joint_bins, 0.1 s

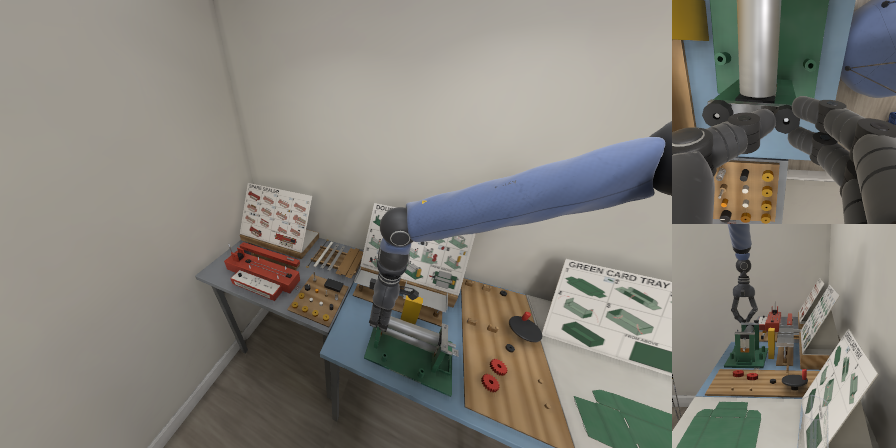R joints 107 9 -118 116 -60 4 12, 587 83 177, -1 1 -100, -100 -2 1, 12, tips 0 -19 176, 15 16 178, -15 15 177. Torso joints 793. Base. Camera 139 35 828, 75 35 -56, 42 -91 0

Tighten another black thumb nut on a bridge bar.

126 129 131 128 125 127 164 0 128 128 128 128 128 128 128 128 128 128 128 128 128
